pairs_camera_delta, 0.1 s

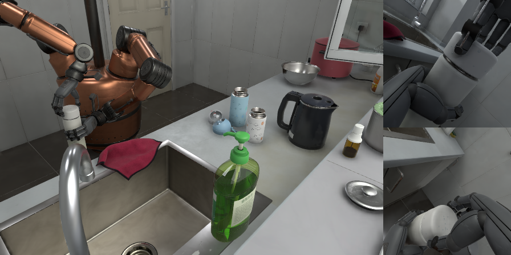R -450 -63 1029, -2 86 50, -59 40 -71, 55, tips 11 5 105, 18 72 105, 4 73 105, -11 68 102. L -476 9 1062, -92 26 -30, -39 -47 79, 36, tips 12 -15 103, 18 -65 103, 4 -62 104, -10 -67 102. Camera 575, 2 -86 -50

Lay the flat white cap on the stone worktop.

R: position x=+2 y=-1 z=+1 rotation rx=+0.4 ry=-23.1 rz=-14.0 grip=-15 thumb thumb_x=+3 thumb_y=+43 thumb_z=-11 index index_x=-1 index_y=-25 index_z=-4 middle middle_x=+1 middle_y=-16 middle_z=-3 ring ring_x=+0 ring_y=-6 ring_z=-1 | L: position x=-1 y=+0 z=-1 rotation rx=+0.3 ry=+0.4 rz=-0.3 grip=-15 thumb thumb_x=+5 thumb_y=-36 thumb_z=-12 index index_x=-1 index_y=+21 index_z=-4 middle middle_x=+0 middle_y=+8 middle_z=-3 ring ring_x=+0 ring_y=+7 ring_z=-1
